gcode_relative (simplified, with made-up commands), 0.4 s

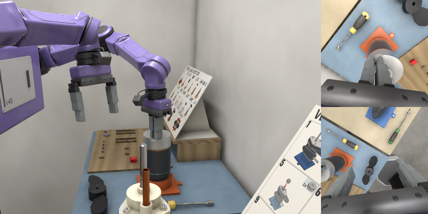R 414 -146 335, 13 -11 -98, -63 -77 0, 94. L 558 21 214, 1 0 -100, -71 70 0, 10. Base. Camera 598 -827 535, -3 97 -26, 100 3 0

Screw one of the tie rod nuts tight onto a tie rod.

T2 G91 G1 X6.4 Y-2.6 Z0.1 A0.2 B-0.2 C43.2 S14.6
